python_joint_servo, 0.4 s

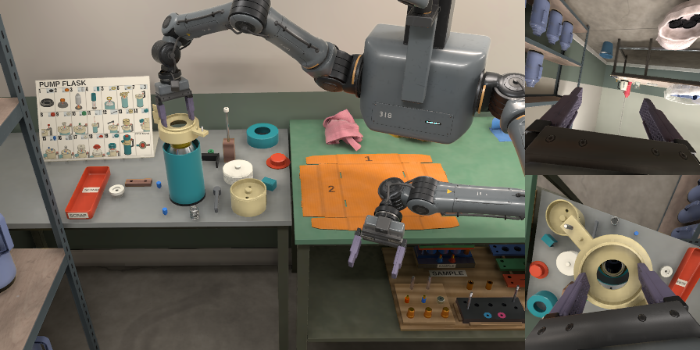R joints 140 27 94 93 68 41 -85, 241 -682 1033, 10 12 -99, 79 -62 0, 79. L joints 70 27 -96 117 -12 -90 108, 537 20 924, 92 0 -39, 0 100 0, 94. Torso joints 336. Base. Camera 1534 195 1876, -75 -34 -57, -40 92 -3
right.servo_j([2.438, 0.467, 1.646, 1.624, 1.181, 0.714, -1.485])
right.gripper.move(0.079)
left.servo_j([1.223, 0.480, -1.684, 2.046, -0.218, -1.567, 1.889])
left.gripper.move(0.094)
torso.move(0.336)
base.move(0.000, 0.000, 0.000)

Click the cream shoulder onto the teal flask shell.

right.servo_j([2.432, 0.479, 1.653, 1.622, 1.184, 0.709, -1.508])
right.gripper.move(0.085)
left.servo_j([1.224, 0.479, -1.686, 2.046, -0.218, -1.566, 1.891])
